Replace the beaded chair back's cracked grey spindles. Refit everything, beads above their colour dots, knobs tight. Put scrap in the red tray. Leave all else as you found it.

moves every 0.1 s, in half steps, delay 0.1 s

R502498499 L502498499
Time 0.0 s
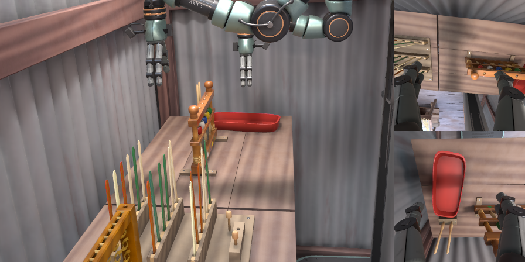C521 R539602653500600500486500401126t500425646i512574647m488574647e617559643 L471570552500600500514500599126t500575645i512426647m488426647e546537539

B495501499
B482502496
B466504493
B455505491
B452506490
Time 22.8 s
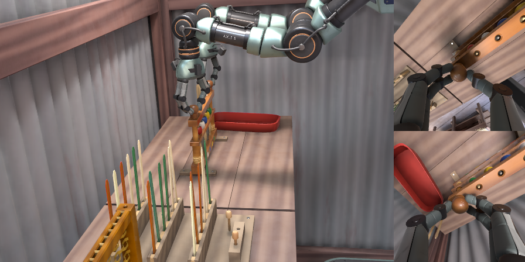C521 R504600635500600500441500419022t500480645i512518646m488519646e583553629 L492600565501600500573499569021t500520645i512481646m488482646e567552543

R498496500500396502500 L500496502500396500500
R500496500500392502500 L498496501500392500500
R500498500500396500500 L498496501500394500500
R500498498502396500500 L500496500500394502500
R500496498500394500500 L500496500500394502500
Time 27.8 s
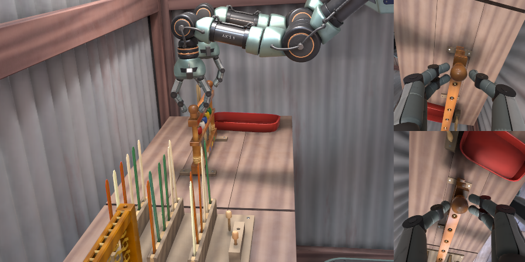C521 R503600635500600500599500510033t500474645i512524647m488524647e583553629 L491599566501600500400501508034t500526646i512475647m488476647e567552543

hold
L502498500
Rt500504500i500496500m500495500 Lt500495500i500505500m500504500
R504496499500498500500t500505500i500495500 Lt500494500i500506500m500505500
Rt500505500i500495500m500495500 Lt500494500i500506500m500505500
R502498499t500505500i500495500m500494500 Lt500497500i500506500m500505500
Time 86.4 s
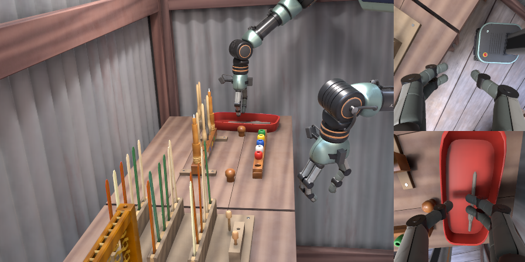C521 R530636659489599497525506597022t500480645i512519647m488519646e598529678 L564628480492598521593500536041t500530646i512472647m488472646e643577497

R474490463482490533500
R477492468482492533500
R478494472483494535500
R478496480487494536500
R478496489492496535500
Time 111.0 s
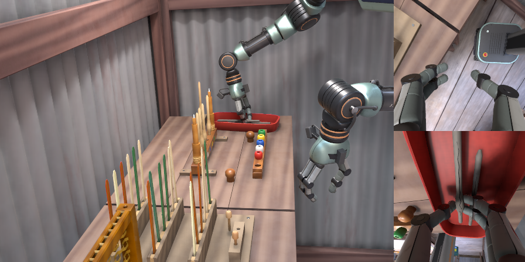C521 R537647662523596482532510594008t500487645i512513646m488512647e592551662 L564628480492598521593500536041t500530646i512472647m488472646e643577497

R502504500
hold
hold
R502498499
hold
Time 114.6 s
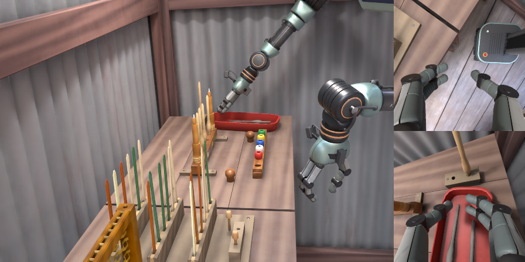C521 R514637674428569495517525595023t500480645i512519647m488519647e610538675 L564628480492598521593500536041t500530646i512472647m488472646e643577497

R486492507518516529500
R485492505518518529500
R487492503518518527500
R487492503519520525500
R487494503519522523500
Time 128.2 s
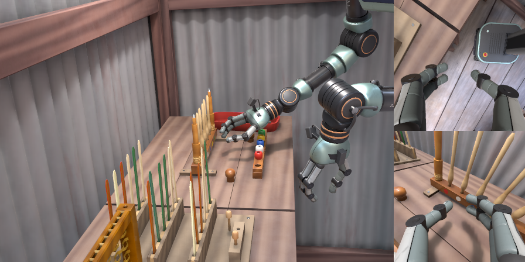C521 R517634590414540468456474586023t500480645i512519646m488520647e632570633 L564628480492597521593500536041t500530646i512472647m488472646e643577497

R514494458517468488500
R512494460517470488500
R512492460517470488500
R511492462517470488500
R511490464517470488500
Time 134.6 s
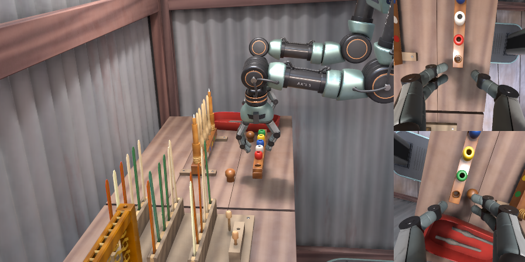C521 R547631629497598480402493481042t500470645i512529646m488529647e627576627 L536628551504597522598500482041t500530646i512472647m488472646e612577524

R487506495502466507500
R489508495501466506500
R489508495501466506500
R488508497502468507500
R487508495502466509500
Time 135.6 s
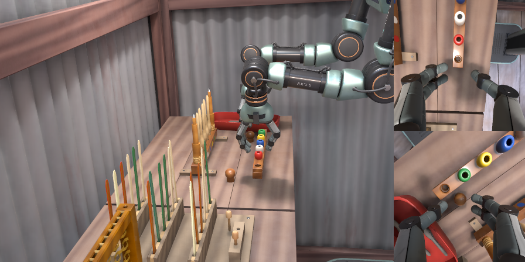C521 R539636627497598482438484424042t500470645i512529646m488529647e620574626 L536628551504597522598500482041t500530646i512472647m488472646e612577524

R494504499501482504500
R496500499500488502500
hold
hold
R504500499
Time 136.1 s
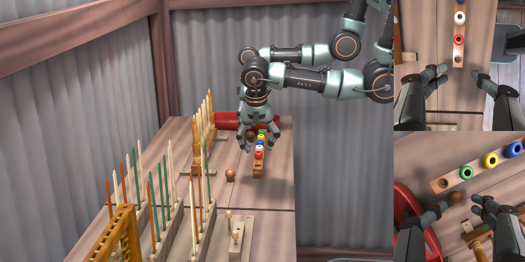C521 R538637626497598482448483416042t500470645i512529646m488529647e618574626 L536628551504597522598500482041t500530646i512472647m488472646e612577524

hold
hold
hold
R502504500
R502510500502500500500
R500520500
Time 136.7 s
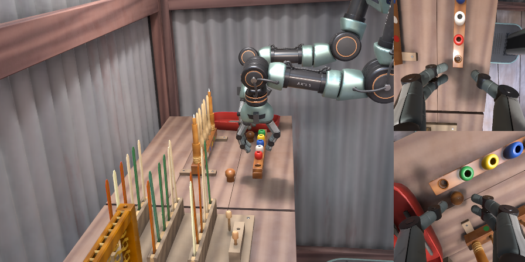C521 R538638626497598482448483416042t500470645i512529646m488529647e618574626 L536628551504597522598500482041t500530646i512472647m488472646e612577524

R500526498
R502526500
R502522500
R502516500
R502510500
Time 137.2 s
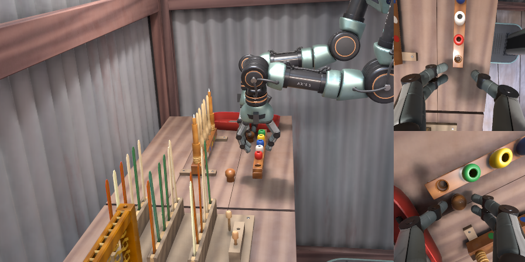C521 R538645626497598483448484416042t500470645i512529646m488529647e618574626 L536628551504597522598500482041t500530646i512472647m488472646e612577524

hold
hold
hold
Rt500504500i500495500m500495500
hold
Rt500504500i500495500m500495500
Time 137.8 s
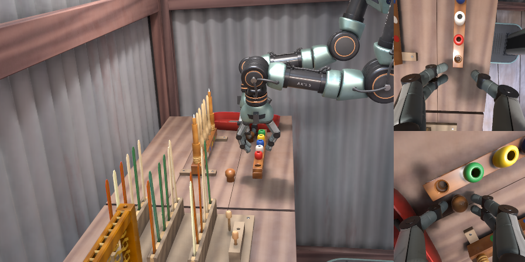C521 R538646626497598483448484416036t500472645i512526646m488526647e617574627 L536628551504597522598500482041t500530646i512472647m488472646e612577524

Rt500504500i500495500m500495500
Rt500504500i500495500m500495500
Rt500504500i500495500m500495500
Rt500504500i500495500m500495500
Rt500501500i500499500m500495500
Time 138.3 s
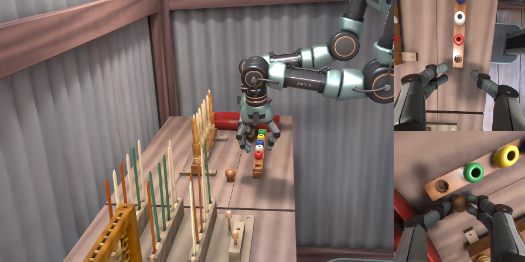C521 R538646626497598483448484416025t500477645i512520647m488519647e617574627 L536628551504597522598500482041t500530646i512472647m488472646e612577524

Rt500499500m500495500
Rt500503499i500497499m500498499
Rt500509498i500493498m500495498
Ri500494498m500497498
R502496499t500509497i500494498m500495498
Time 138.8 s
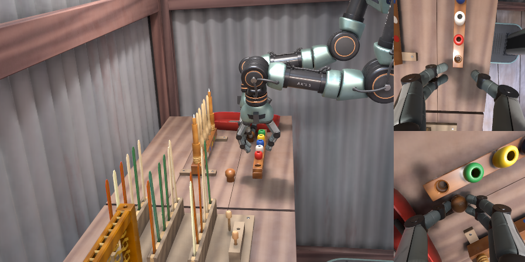C521 R538646626497598483448484416023t500478645i512519646m488518647e617574627 L536628551504597522598500482041t500530646i512472647m488472646e612577524

R502490499500502500500i500493498m500494498
R501484502500508500500t500509497m500493498
R499482506500514500500i500492498
R498482510500520500500t500509497
R497486514500526500500t500510497m500493498
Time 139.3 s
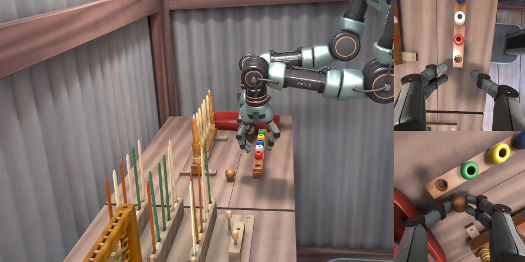C521 R537643627496598483442484420022t500479645i512519646m488517646e618574626 L536628551504597522598500482041t500530646i512472647m488472646e612577524

R496490518500532500500
R495496521500534500500
R493498521500536500500i500491497m500492497
R493498521500536502500t500511496
R492498523500536502500
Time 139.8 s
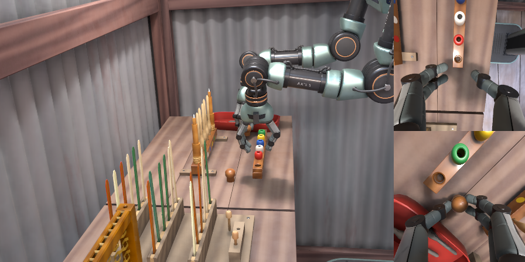C521 R535642633490598485418483445022t500479645i512519646m488517646e619574630 L536628551504597522598500482041t500530646i512472647m488472646e612577524

R493498521500534500500
R493498521500534500500
R492500523500534500500
R495504519500532500500
R496508516500530500500
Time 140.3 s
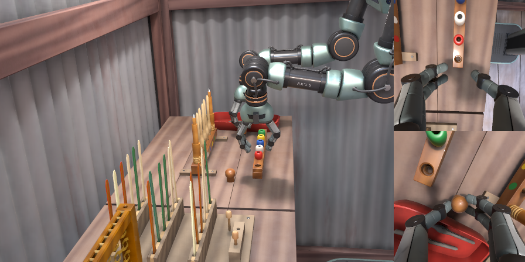C521 R533642639486598489405484474022t500479645i512519646m488517646e619574633 L536628551504597522598500482041t500530646i512472647m488472646e612577524

R498512510502524500500
R499514504502516500500
R500512500500510502500
R502510500500506502500
hold
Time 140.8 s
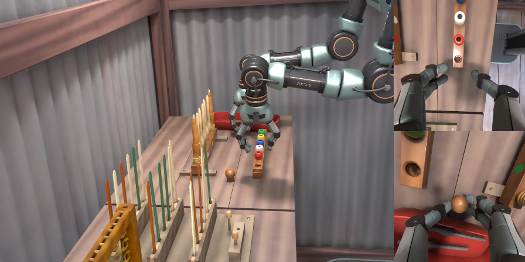C521 R532646640484598492402483488022t500479645i512519646m488517646e619574633 L536628551504597522598500482041t500530646i512472647m488472646e612577524

hold
R502500499500502498500t500509497i500493498m500494498
Rt500503499i500497499m500498499
Rt500499500i500501500m500501500
R502498500t500498500i500502500m500502500
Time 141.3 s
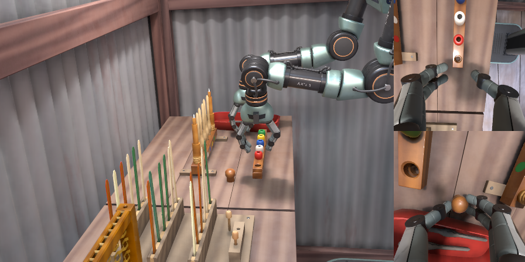C521 R532646640485598492402484489024t500478645i512520647m488518646e618574633 L536628551504597522598500482041t500530646i512472647m488472646e612577524

R502492500500498502500t500497500i500503500m500503500
R502482499t500496500i500504500m500504500
R507468498498502500500t500493500i500507500m500508500
R514458493497506497500t500495500m500507500
R524454487496510493500
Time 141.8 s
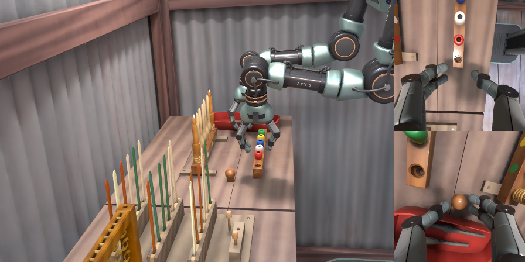C521 R533642640485598491402484490036t500472645i512525647m488525646e620575633 L536628551504597522598500482041t500530646i512472647m488472646e612577524

R535454482492516490500i500502500
R546460478488520489500
R554464474485524486500m500501500
R551470475487522487500
R544476480488518489500
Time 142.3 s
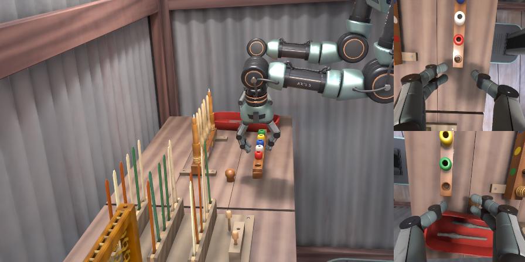C521 R545630634493598483401495510041t500470645i512528647m488528646e628576630 L536628551504597522598500482041t500530646i512472647m488472646e612577524

R532482485492514492500
R521488491495510495500
R510494494
R504498499499500498500
hold
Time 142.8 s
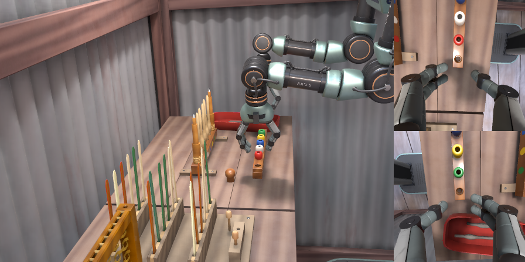C521 R550628631496598479402499518041t500470645i512528647m488528646e631577629 L536628551504597522598500482041t500530646i512472647m488472646e612577524

R502498500500500500500
R500498500
R500504498 L501504502
R501510496 L503512505
R499522494 L502522509
R498534491 L501532513
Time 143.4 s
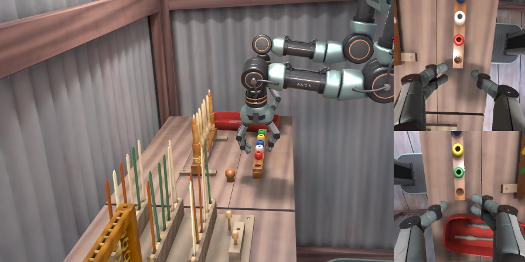C521 R550629631496598479402500517041t500470645i512528647m488528646e630577629 L536630552504598522598500482041t500530646i512472647m488472646e612577525

R498540489 L501538515
R498542489 L503542515
R500538492 L502540511
R501534494500502502500 L502534509
R501526496 L501526504
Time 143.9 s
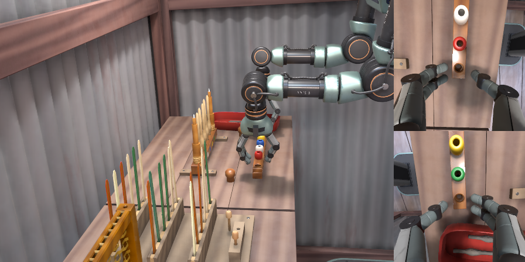C521 R549641629496598479402500518041t500470645i512528647m488528646e630577628 L536641555504597522598500482041t500530646i512471647m488472646e612577527

R502520499 L502520500
R500512500 L502512499
R502508500 L500508498
R502502499
R502500499
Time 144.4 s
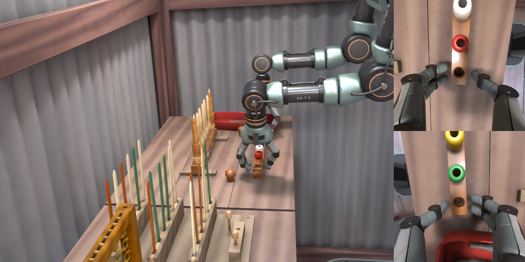C521 R549645628496598479402500518041t500470645i512528647m488528646e630577628 L536645556504597522598500482041t500530646i512471647m488472646e611577527

L502498500
hold
Rt500503500i500496500m500496500 Lt500496500i500505500m500504500
Rt500504500i500495500m500495500 Lt500495500i500506500
Rt500504500i500495500 Lt500495500i500506500m500504500
Rt500504500i500495500m500495500 Lt500495500i500506499m500504500
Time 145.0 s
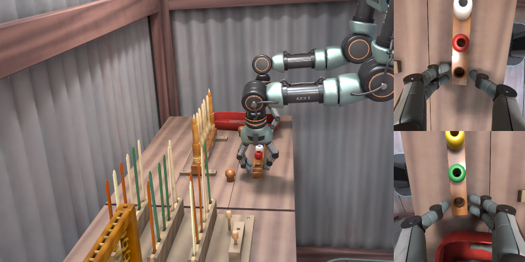C521 R549645628496598479402500518033t500474645i512524647m488524646e630577628 L536645556504597522598500482033t500525646i512477647m488475646e611577527

Rt500504500i500495500m500495500 Lt500495500i500506499m500504500
Rt500504500i500495500m500495500 Lt500495500i500506500m500504500
Rt500504500i500495500m500495500 Lt500499500i500501500m500504500
Rt500500501i500499500m500499500 Li500499500m500504501
Rt500504499i500497499m500497499 Lt500498499i500502499m500499500
Rt500508497i500494498m500494498 Lt500493498i500506498m500502499
Rt500511496i500492497m500492497 Lt500489497i500509498m500506498
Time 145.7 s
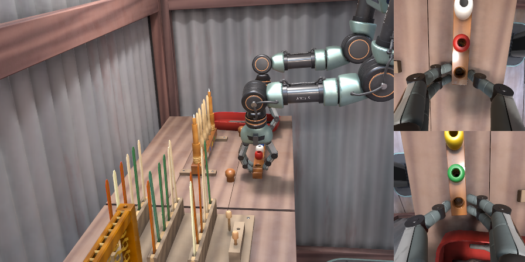C521 R549645628496598479402500518025t500477646i512520647m488520647e630577628 L536645556504597522598500482026t500522646i512479647m488479647e611577527

Ri500492497 Lt500488496i500510497m500508497
Rt500511497i500491497m500492498 Lm500508497
R502494500 L502494500i500510497
R500490500 L502490500
R498482500 L498482500
R494474501 L494474501
R487466503 L485466503
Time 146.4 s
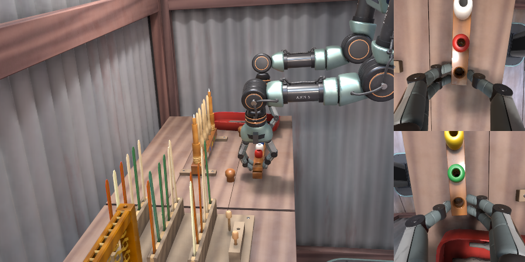C521 R549643628496598479402500518024t500478645i512519647m488519647e630577628 L536643556504597522598500482024t500521645i512480647m488480646e611577527

R481458504 L481460504498500500500
R472452504 L472452504
R466446506 L466446506
R461444507 L461442507
R457444508 L457444506
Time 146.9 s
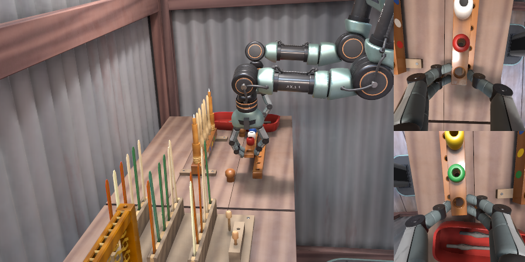C521 R541631630495598479402499518024t500478645i512519647m488519647e621575629 L528631557504598521598500482024t500521645i512480647m488480646e603575530

R455442508 L455442508
R457442508 L457444508
R459444509 L457444506
R457444506 L457442506
R457442508 L457442506
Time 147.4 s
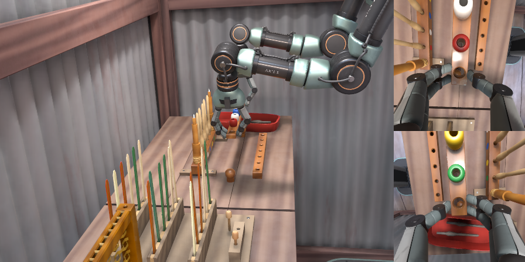C521 R530617632496598479402500518024t500478645i512519647m488519647e610571631 L517617559504598521598500482024t500521645i512480647m488480646e592571531

R457442508 L455444508
R457450508 L457452506
R457456508 L457456506
R459466509 L457466506
R459474509 L459474507
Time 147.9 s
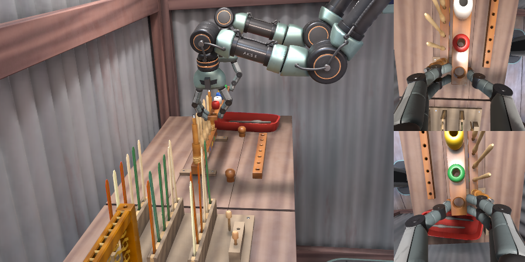C521 R516602634496598479402500518024t500478645i512519647m488519647e594562635 L503602561504598521598500482024t500521645i512480647m488480646e576562533

R461484507 L461484507
R466492506 L466490506
R472496506 L472496504
R480498506 L481498504
R487498503 L487498503
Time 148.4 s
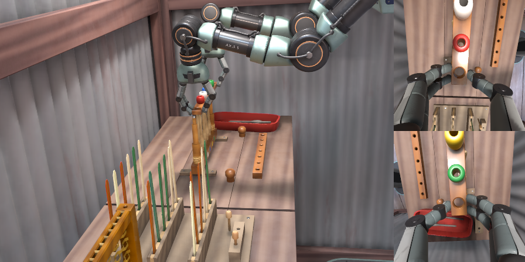C521 R506600636496598478402500518024t500478645i512519647m488519647e586555637 L493600563504598521598500482024t500521645i512480647m488480646e567555533

R493498502 L493498502
L498498500
hold
hold
L502498499
R502502500 L502502500
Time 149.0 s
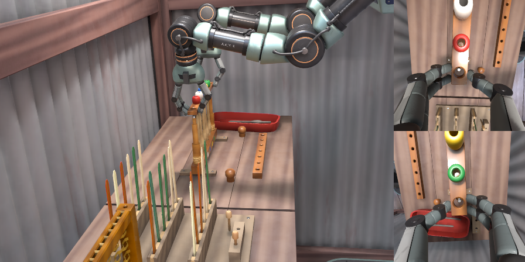C521 R504600636496598479402500518024t500478645i512519647m488519647e585554637 L491600564504598521598500482024t500521645i512480647m488480646e566554533

R500506502500500502500 L500504500501500502500
R501506502 L502506500
R504508501 L502508499
R502508499 L502508499
R502508499 L502508499
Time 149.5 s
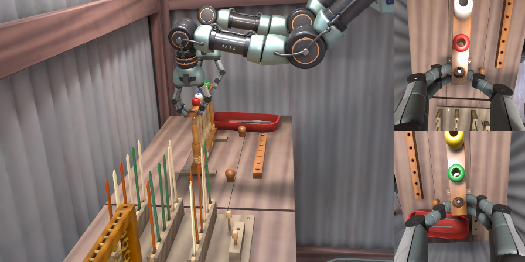C521 R504602636495597478402499518024t500478645i512519647m488519647e586554638 L491602564503598522598501482024t500521645i512480647m488480646e567554533

R502508500 L502508499
R504508501 L502508500
R504506501 L502508500
R504508501 L504508499
R502508499 L504508499
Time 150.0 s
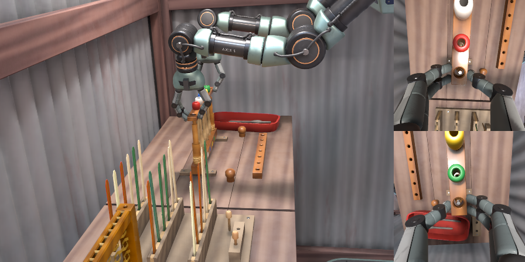C521 R504605636495597478402499518024t500478645i512519647m488519647e586554638 L491605564503598522598501482024t500521645i512480647m488480646e567554533

R504508499 L502508499
R504508499 L502508499
R502508500 L502506499
R502506500 L502506499
R502506500 L502508499
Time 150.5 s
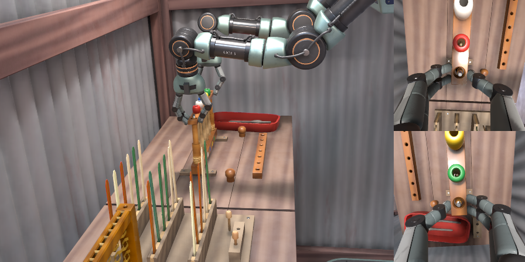C521 R504608636495597478402499518024t500478645i512519647m488519647e586554638 L491608564503598522598501482024t500521645i512480647m488480646e567555533

R504508499 L502508499
R502508499 L504508499
R502506500 L502506499
R502504500 L502506499
R504502501 L502502500
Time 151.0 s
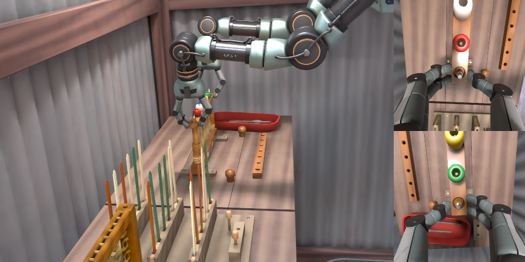C521 R504611636495597478402499518024t500478645i512519647m488519647e586555638 L491611564503598522598501482024t500521645i512480647m488480646e567555533

hold
hold
R502498499
hold
hold
L502496499
R502496499
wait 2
R504496499t500511496i500492498m500492497
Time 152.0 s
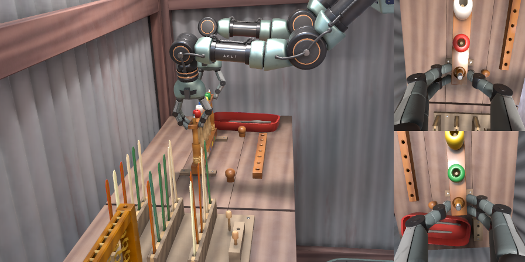C521 R504611636495597478402499518024t500478645i512519647m488519647e586555638 L491611564503598522598501482024t500521645i512480647m488480646e567555533

hold
R502500499 L504500499
R502504499 L504502499
R502510499 L502510499
R504518499 L502520499
R502526500 L502526500
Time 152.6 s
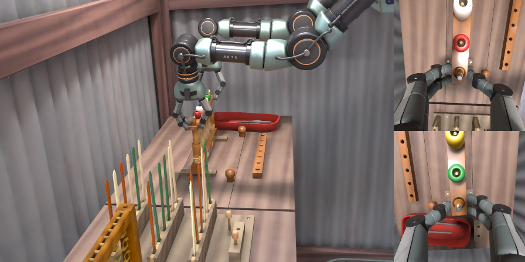C521 R504613636495597478402499518024t500479645i512519647m488519646e586555638 L491613564503598522598501482024t500521645i512480647m488480646e567555533

R502532500 L504530501
R502530500 L502530500
R504530499 L502530499
R504524499 L502524499
R504518499 L502520499
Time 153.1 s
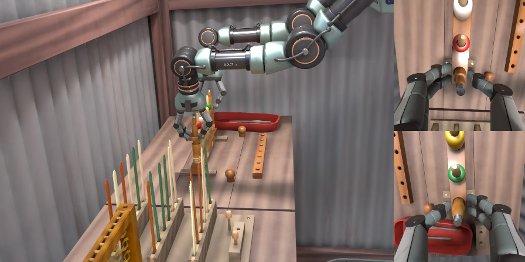C521 R504621636495597478402499518024t500479645i512519647m488519646e586554638 L491621564503598522598501482024t500521645i512480647m488480646e566554532

R502512500 L502512499
R502506500 L504504499
R502500500502500500500 L502500500
hold
hold
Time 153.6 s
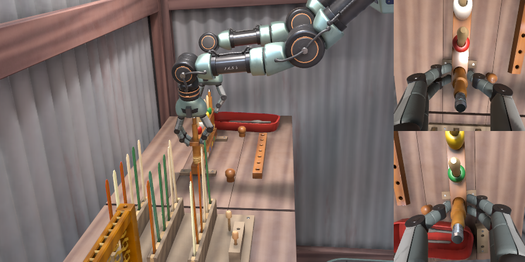C521 R504625636495598479402499518024t500479645i512519647m488519646e585553638 L491625564503598522598501482024t500521645i512480647m488480646e566553532

Rt500508497i500494498m500494498 Lt500492498i500508498m500506499
R504500501500502500500t500503499i500498499m500498499 Lt500497499i500503499m500502499
R504500501500500500500t500499500i500501500m500501500 L502500499t500501500i500499500m500499500
Rt500498500i500502500m500502500 L502498499t500502500i500498500m500498500
R503496505t500497500i500503500m500503500 L503496495t500503500i500496500m500497500
R504492509t500496500i500504500m500504500 L502492490t500504500i500496500m500496500
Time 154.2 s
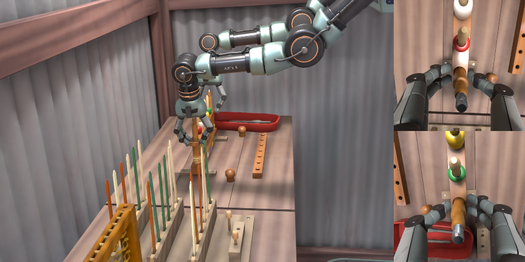C521 R504625636495598479402499518028t500477645i512521647m488521646e585554639 L491625564503598522598501482028t500523646i512478647m488478646e566553532

R506484518500498500500t500494500i500507500m500506500 L499484479500498500500t500506500i500494500m500494500
R510478527m500505500 L497478468i500495500
R515474539500500498500m500504500 L498476458
R520474544 L501474451
R533478535 L517478455
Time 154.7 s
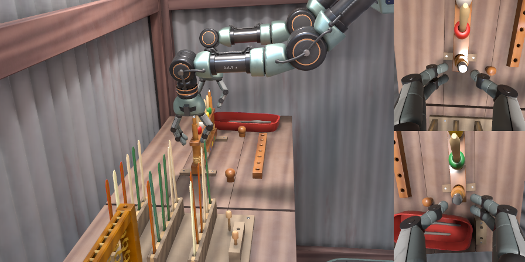C521 R505621643496598479402499518040t500471645i512528647m488527646e586555642 L490621557503598522599501483040t500529646i512472647m488472646e566555529

R546486521 L536486463
R561492502 L557492477
R573496489 L571496486
R574506477 L577506498
R571516468 L579518505
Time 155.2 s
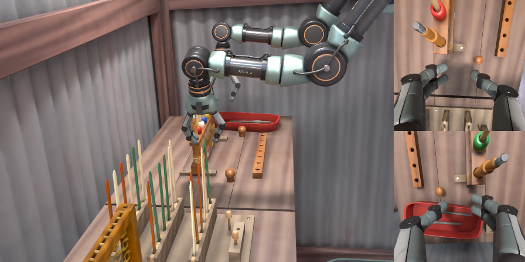C521 R518618647496598479402499518041t500470645i512528647m488528646e600565644 L500618549503598522598501483040t500529646i512472647m488472646e578565522

R569528463 L578528508
R568538459 L577538514
R567544454 L580544519500500498500
R567544452 L579544521
R560540457 L571540519
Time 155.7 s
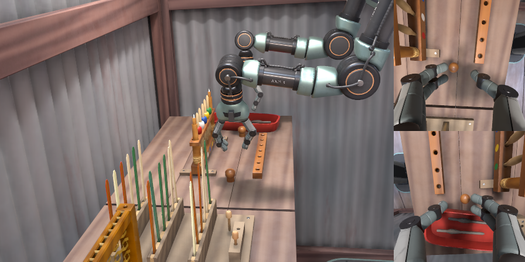C521 R539628635496598479402500518041t500470645i512528647m488528646e622575632 L524628552503597522599500483040t500529646i512472647m488472646e602575525

R552536465 L562536515
R537526476 L545526509
R522516485 L525514506
R512506495 L512506503
R504500499
